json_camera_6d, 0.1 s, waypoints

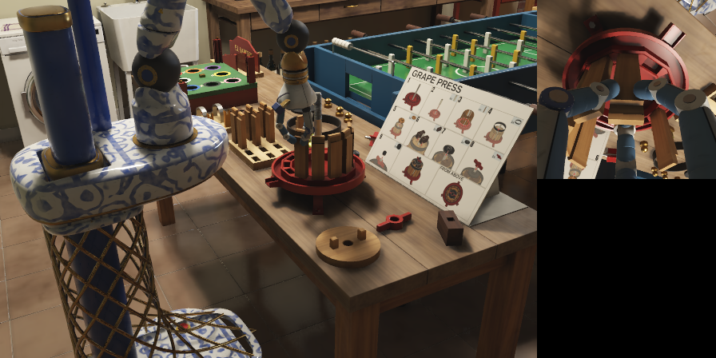R 77 -100 1377, 9 86 50, -48 -40 78, 20, tips 0 -17 146, 13 9 146, -18 10 149. Base. Camera 707, -4 -89 -45
{"arm": {"position": [0.077, -0.100, 1.377], "rotation": [-0.870, 0.312, -0.381, -0.484, -0.400, 0.778], "gripper": 0.020, "thumb": [0.000, -0.017, 0.146], "index": [0.013, 0.009, 0.146], "middle": [-0.018, 0.010, 0.149]}, "base": [0.000, 0.000, 0.000]}

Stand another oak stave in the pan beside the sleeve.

{"arm": {"position": [0.077, -0.088, 1.383], "rotation": [-0.871, 0.312, -0.380, -0.484, -0.400, 0.778], "gripper": 0.005, "thumb": [0.000, -0.015, 0.145], "index": [0.010, 0.009, 0.145], "middle": [-0.013, 0.007, 0.147]}, "base": [0.001, -0.001, 0.000]}
